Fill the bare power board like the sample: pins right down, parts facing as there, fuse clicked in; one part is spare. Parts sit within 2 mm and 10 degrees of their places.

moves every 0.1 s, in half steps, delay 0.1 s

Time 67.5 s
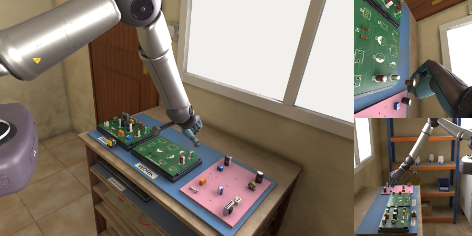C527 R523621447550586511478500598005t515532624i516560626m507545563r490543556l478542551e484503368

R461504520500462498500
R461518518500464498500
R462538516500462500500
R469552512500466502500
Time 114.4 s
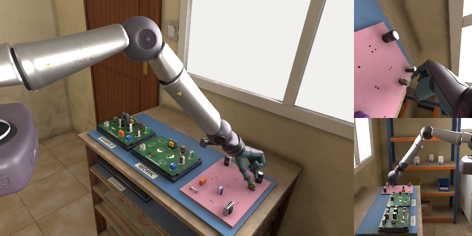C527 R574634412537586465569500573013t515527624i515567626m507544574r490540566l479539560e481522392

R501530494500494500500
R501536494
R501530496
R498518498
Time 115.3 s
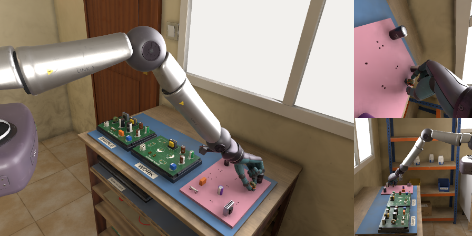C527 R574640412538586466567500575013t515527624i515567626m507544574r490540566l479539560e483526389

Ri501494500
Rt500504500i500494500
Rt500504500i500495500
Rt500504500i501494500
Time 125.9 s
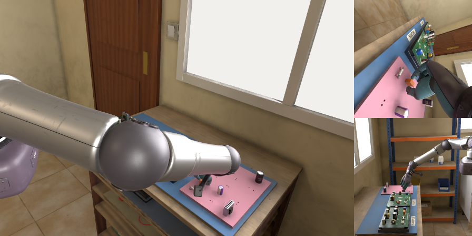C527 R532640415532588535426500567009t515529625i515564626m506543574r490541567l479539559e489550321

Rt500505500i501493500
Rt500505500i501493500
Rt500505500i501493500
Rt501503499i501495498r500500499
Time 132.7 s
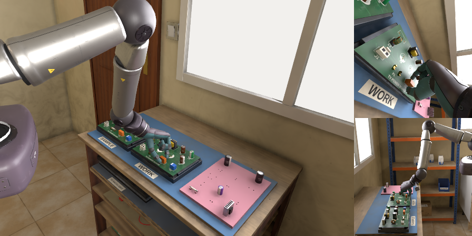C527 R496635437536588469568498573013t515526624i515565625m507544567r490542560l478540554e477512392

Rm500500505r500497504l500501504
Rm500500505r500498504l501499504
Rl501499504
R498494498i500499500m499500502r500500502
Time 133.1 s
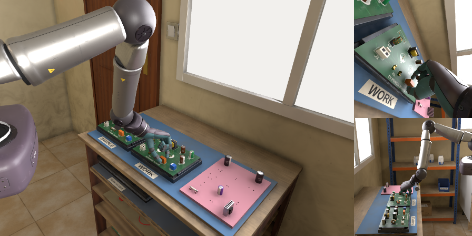C527 R496635437536588469568498573011t515529624i515566625m507543573r490540564l478539558e477512392

R498478498r500500502
R498456498m500500501
R500430498e487444477
R498418498e484434470
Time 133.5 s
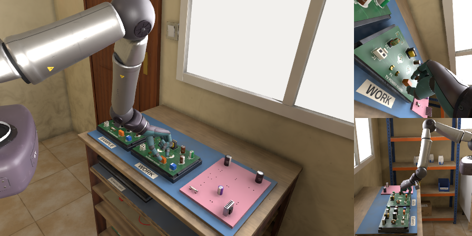C527 R495630437536588469568498573010t515529624i515565625m506543574r490540566l479539559e476507390

R500434498e487448475
Re491468486
hold
hold
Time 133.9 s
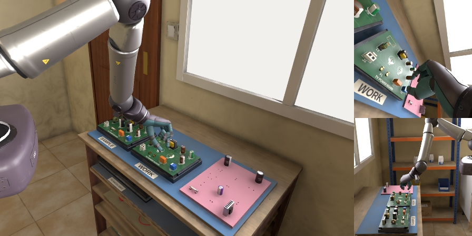C527 R496622437536588469568498573010t515529624i515565625m507543574r490540566l479539559e474500387

hold
R499498496
Rt500499501i500502501
Rt500490502i499512502
Rt499476502i499526502
Rt500466499i500534498
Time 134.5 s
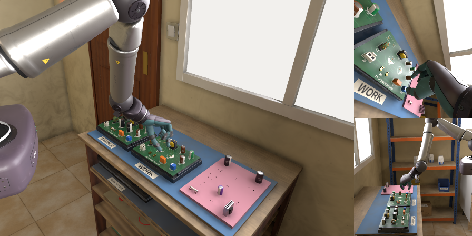C527 R496622437536588469568498573027t515519626i514578628m507543574r490540566l479539559e474500387

Rt500469496i501528496
Rt501481496
hold
hold
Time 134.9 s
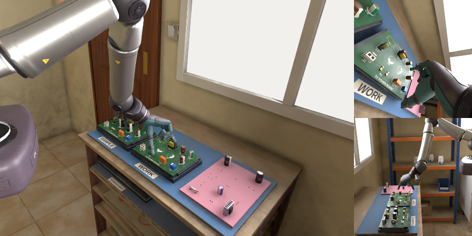C527 R496622437536588469568498573070t515489623i515605624m507543574r490540566l479539559e474500387

Rt500499500
Rt500508502i500492502
R504494493502500500500t500516500i500482498
R509490486503500503500t500516498
R515486481505500505500t500512494i500487490
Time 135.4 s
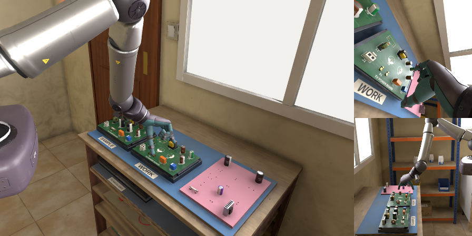C527 R496622437536588469568498573053t516499624i515591624m507543574r490540566l479539559e474500386

R517484477505500505500t500511488i501488485
R523486472505500507500t500511485i501489487
R528490467507500508500t501512488i501490492
R533494460508502510500t501512494i501491498
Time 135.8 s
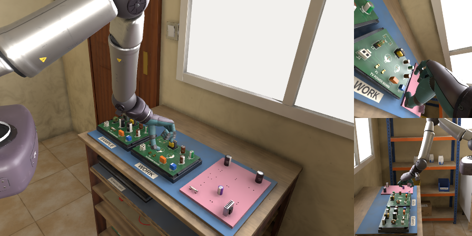C527 R499620434533590471568498573030t516515610i516576608m507543574r490540566l479539559e475497381

R536496457510502510500t501509498i501488500
R539496453510502510500t501510499i501495500
R539498451510500510500i501495500e519494433
R541500452510500510500t500505500
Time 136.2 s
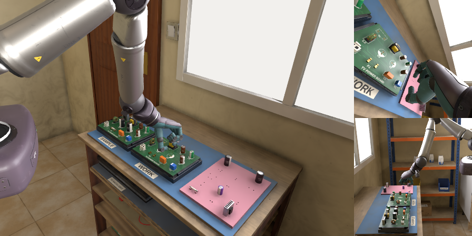C527 R504620427528593475569499573012t517527606i518565608m507543574r490540566l479539559e478495371

R541500452512502513500t499496500
R542500450512502513500t500498499i501495498m500500498r500501498l500500499
R542500450512502513500t501502500i500499500m499500500r500501500l501500500
R541508452512502511500t501503500m500500501
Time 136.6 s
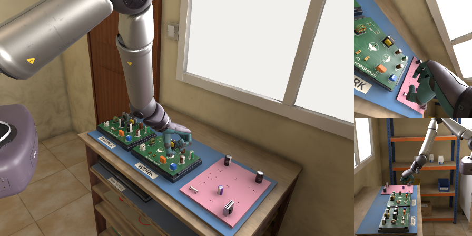C527 R511620420522596481569499572010t517527606i519561607m506543573r490540565l478539559e480494361

R539516453512502511500t500500501r500500501l500500501
R537522455512500513500t500501499i500498499m500500499r500500499l500500499
R536524457510500512500t500501500i500501500m500501500r500499500l500501500e519532434
R533528460510500510500i500501500l501500500e520538437
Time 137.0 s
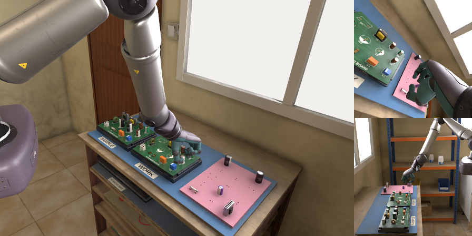C527 R517623413515598487570499572007t518530606i518561607m506543574r490540566l479539559e483497351

R528536465510502510500m500500501r500500501l500500501
R525542471512502511500
R520546476512502511500
R515548479510502510500
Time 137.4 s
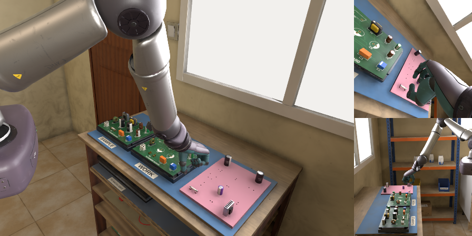C527 R522628408509599492570499571007t518531606i518563607m506544574r490540566l478539560e486505342

R512548482510500510500
R509544488508500508500
R506542493507500508500
R503538497507502506500
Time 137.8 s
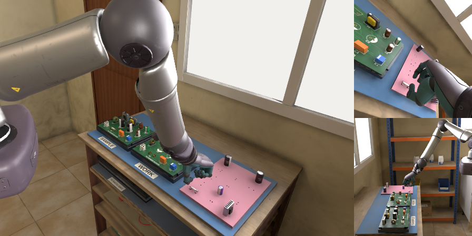C527 R524636405503600497571500571007t518531606i518563607m506543574r490540566l478539560e489513336

R500536498505502505500
R498526498
R498514498
R498506500502500500500
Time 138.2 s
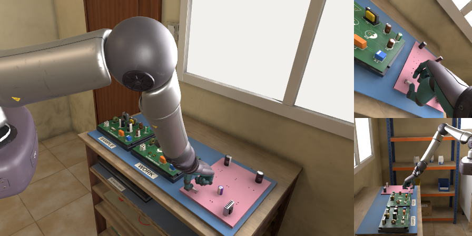C527 R524642405500600500571500570007t518531606i518563607m506543574r490540566l478539560e490519334

R498500500
hold
hold
R498510498500496500500
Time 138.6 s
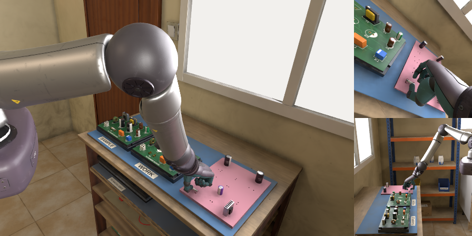C527 R524642405500600500571500570007t518531606i518563607m506543574r490540566l478539560e490519334

R498522498500494500500
R498526498
R498522500
R498512500
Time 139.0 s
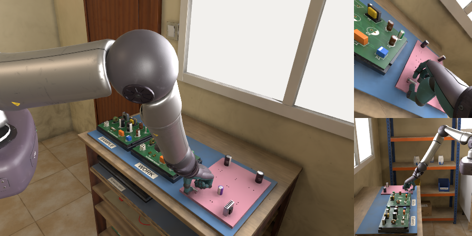C527 R524645405500600500569500572007t518531606i518563607m506543574r490540566l478539560e491523333

R498506500
hold
hold
Ri499500501
Rt500505500i500496501
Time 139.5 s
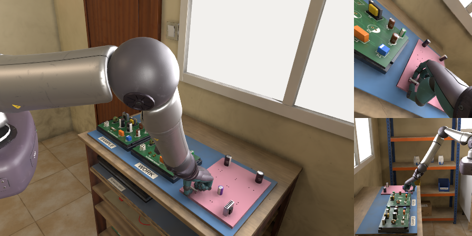C527 R524646405500600500569500572007t518531606i518563607m506543574r490540566l478539560e491524333

hold
Ri501495500
Ri501495500
Rt500501500i501495500
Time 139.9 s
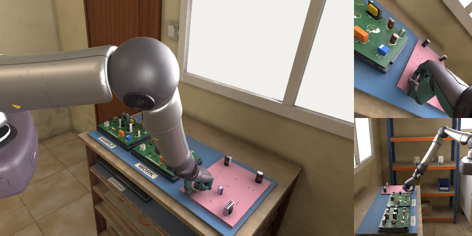C527 R524646405500600500569500572000t518536606i519557608m506543574r490540566l478539560e491524333

Rt500501500i500496500
Rt500497500i499500500
Rt500500499i500499499m500500499r500500499l501500499
Rt500502498i500497498m500500497r500500497l501500497
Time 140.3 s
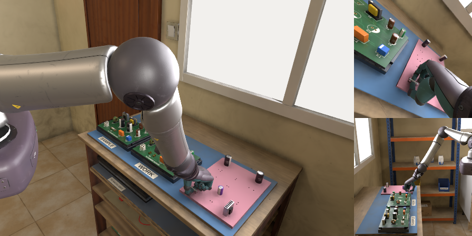C527 R524646405500600500569500572000t518535606i519555607m506543574r490540566l479539560e491524333

hold
Rt500503499m500500497r500500497l501500497
Rm500500497r500500497l500500497
Rm500500497r500500497
Ri500497499m500500497r500500497l500500498
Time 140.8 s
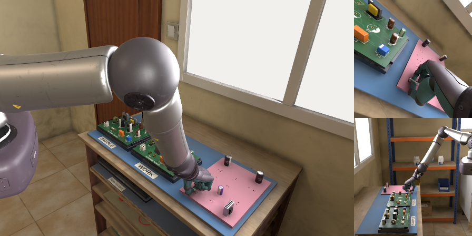C527 R524646405500600500569500572000t518537605i519555607m506544570r490540562l479539555e491524333

Rm500500497r500501497l500501498
R498494500m500500497
R498486500
R498468500i501496499m500501498r500501499l500501499
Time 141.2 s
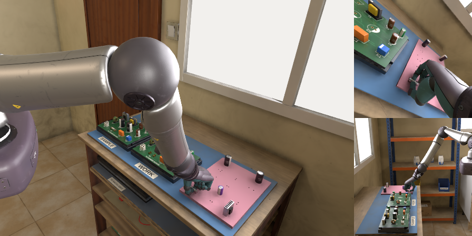C527 R524646405500600500569500572000t518537605i519555607m507544566r490541559l479540553e491523333

R496448501
R484432515r500501499e485434519
R468424534t500503499e483426531
R446432558e486436546
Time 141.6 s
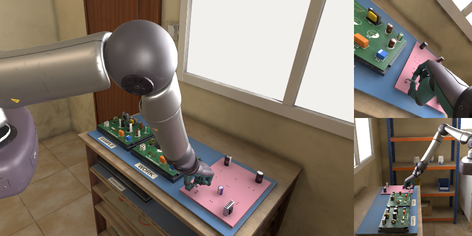C527 R523638406500600500570500572000t517536606i519554608m507545565r490542558l478541552e489514335

R428452574e491454559
R417474586e499480569
R412488591e502494574
R412494593e503504579
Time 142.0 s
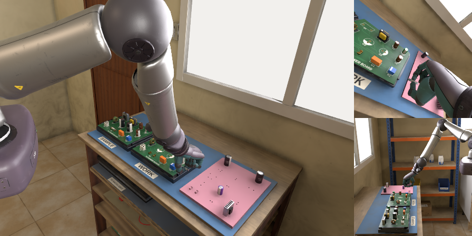C527 R512631418500600500569500572000t517537606i519554608m507545565r490542558l478541552e488509345

R410498593e502508582
R410498593e499510586
R410500593e496512591
R415506588e497522587
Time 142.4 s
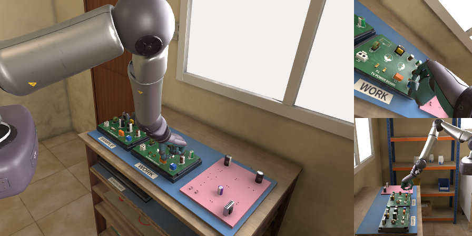C527 R498631433500600500569500572000t517537606i519554608m507545565r490542558l478541552e488510358

R420514583
R437528564
R460542540
R480542518
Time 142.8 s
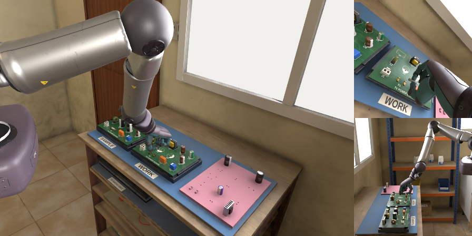C527 R487633446500600500569500572000t517537606i519554608m507545565r490542558l478541552e488515370

hold
R498512500t501504499i500496498
hold
hold
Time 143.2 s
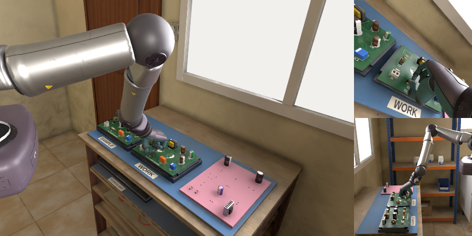C527 R485638447500600500569500572000t517537606i519554608m507545565r490542558l478541552e488519372

hold
R499502496
R499504494502498500500
R499506494
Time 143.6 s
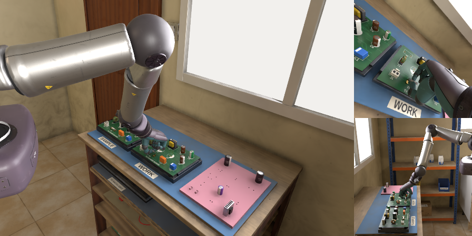C527 R485638447500600500569500572000t517537606i519554608m507545564r490542558l478541552e488519372

R499508494
R498508498
R498506498
hold
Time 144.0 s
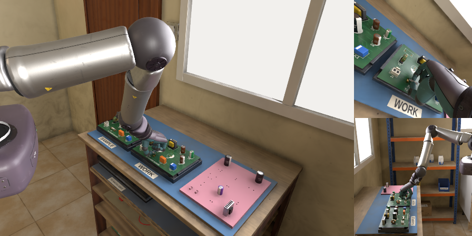C527 R485640447500600501569499573000t517537606i519554608m507545564r490542558l478541552e489521371

R500500498
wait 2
Rt500502499i500498499
Rt499500500i500500501
Rt500498500i500502500
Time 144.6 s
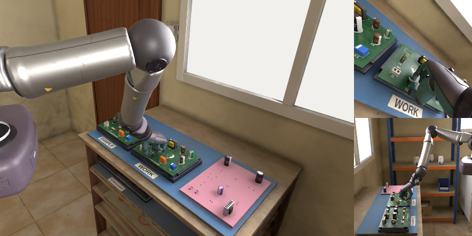C527 R485640447500600501569499573000t517536606i519554608m507545564r490542558l478541552e489521371

Rt500496500i499504500
Rt500496500i499505499
Rt500497500
Rt500501500i499504500m500499504r500499503l500500502
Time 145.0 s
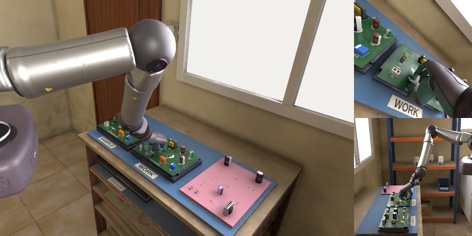C527 R485640447500600501569499573005t517532606i518559607m507545564r490542558l478541552e489521371

Rt500501500m500500506r500499504l500500503
Rm500500506l500500503
R498494498m500500502l501498505
R498488498m500500502r500500502l501498503
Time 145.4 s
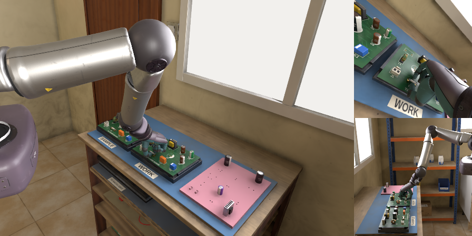C527 R485640447500600501569499573005t517533606i518561608m507544570r490541562l478540556e489521371

R499476496m500500502l501499503
R499476496498500500500r500500502e495476497
R497482495m500500502r500500502
R498490498l500500501
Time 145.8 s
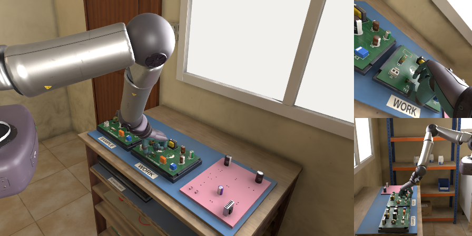C527 R485637446500600500569500573005t517533606i518561608m507544572r490541564l479539559e488518370

Rm500500502r500500502
hold
hold
Rt500505500i500495500
hold
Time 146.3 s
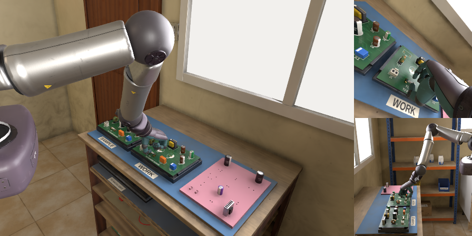C527 R485637446500600500569500573005t517533606i518561608m507544574r490541566l479539560e488517371

Ri501495500
Ri501495500
Ri501495500
Rt500501500i500495500
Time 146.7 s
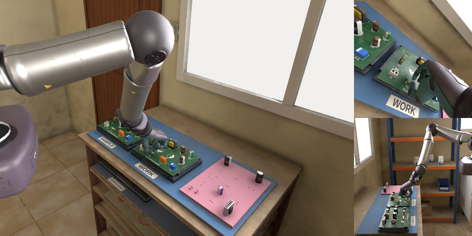C527 R485637446500600500569500573000t517538606i519555608m507544574r490541566l479539560e488517371

Rt500502500
Rt500504500
R498500498t500504500
R498504498t501502498i501497498
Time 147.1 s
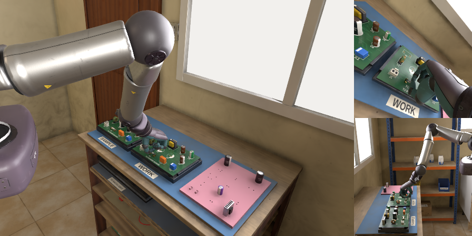C527 R485637446500600500569500573000t517540607i519552608m507544574r490541566l479539560e488517371

R498510500t501502498m500500497r500500498l500500498
R500514500r500500497l500500497
R500516500t500502499m500500497
R498518498t501507496i501493496m500500497r499500497l500500498
